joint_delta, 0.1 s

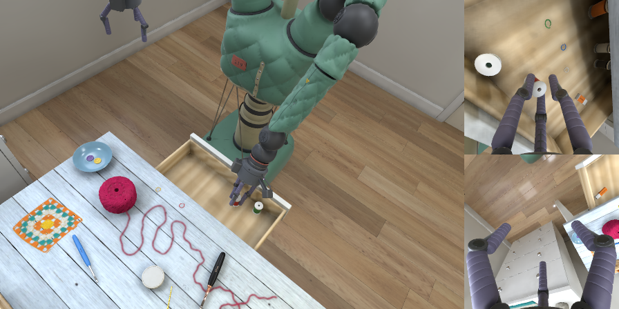R joints -3 21 8 95 -23 59 16, 532 -207 386, 0 0 -100, 0 100 0, 102. L joints 21 24 69 60 -142 9 25, 581 277 52, 50 0 -87, 87 0 50, 28. Torso joints 201. Camera 1029 463 956, -52 -27 -81, -62 78 13

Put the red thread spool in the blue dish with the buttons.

R500500500500500500500501 L452480447583569523467489
